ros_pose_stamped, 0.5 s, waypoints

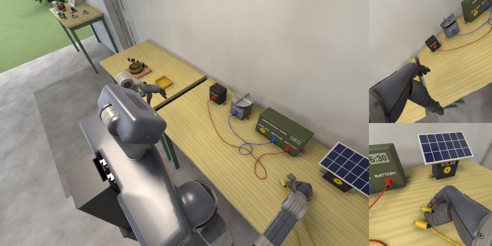R 548 -352 14, 34 51 -79, 83 -56 0, 2, tips 16 33 124, 16 57 125, 6 43 72, -10 40 64, -21 39 57. L 287 393 230, 0 0 -100, -100 0 0, 96, tips 15 12 123, 21 -106 124, 4 -106 125, -13 -107 122, -28 -104 102. Base. Camera 19 -343 925, 32 55 -77, 78 -61 -12
right_pose: {position: {x: 0.5476, y: -0.3518, z: 0.0140}, orientation: {x: -0.834, y: -0.446, z: -0.285, w: 0.154}}
right_gripper: {position: 0.0023}
right_thumb: {thumb_x: 0.0157, thumb_y: 0.0329, thumb_z: 0.1242}
right_index: {index_x: 0.0159, index_y: 0.0573, index_z: 0.1251}
right_middle: {middle_x: 0.0065, middle_y: 0.0432, middle_z: 0.0716}
right_ring: {ring_x: -0.0098, ring_y: 0.0400, ring_z: 0.0636}
right_little: {little_x: -0.0211, little_y: 0.0391, little_z: 0.0573}
left_pose: {position: {x: 0.2869, y: 0.3927, z: 0.2299}, orientation: {x: 0.707, y: -0.707, z: 0.000, w: 0.001}}
left_gripper: {position: 0.0960}
left_thumb: {thumb_x: 0.0150, thumb_y: 0.0120, thumb_z: 0.1231}
left_index: {index_x: 0.0211, index_y: -0.1057, index_z: 0.1242}
left_middle: {middle_x: 0.0040, middle_y: -0.1062, middle_z: 0.1253}
left_ring: {ring_x: -0.0125, ring_y: -0.1069, ring_z: 0.1215}
left_little: {little_x: -0.0281, little_y: -0.1044, little_z: 0.1022}
base: {forward: 0.0000, left: 0.0000, turn_left: 0.000}

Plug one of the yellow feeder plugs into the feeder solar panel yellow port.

right_pose: {position: {x: 0.5582, y: -0.3735, z: 0.0550}, orientation: {x: -0.873, y: -0.364, z: -0.302, w: 0.124}}
right_gripper: {position: 0.0000}
right_thumb: {thumb_x: 0.0157, thumb_y: 0.0417, thumb_z: 0.1213}
right_index: {index_x: 0.0168, index_y: 0.0498, index_z: 0.1223}
right_middle: {middle_x: 0.0066, middle_y: 0.0434, middle_z: 0.0662}
right_ring: {ring_x: -0.0097, ring_y: 0.0400, ring_z: 0.0581}
right_little: {little_x: -0.0207, little_y: 0.0399, little_z: 0.0529}
left_pose: {position: {x: 0.2869, y: 0.3927, z: 0.2300}, orientation: {x: 0.707, y: -0.707, z: -0.001, w: 0.001}}
base: {forward: 0.0001, left: 0.0000, turn_left: 0.000}
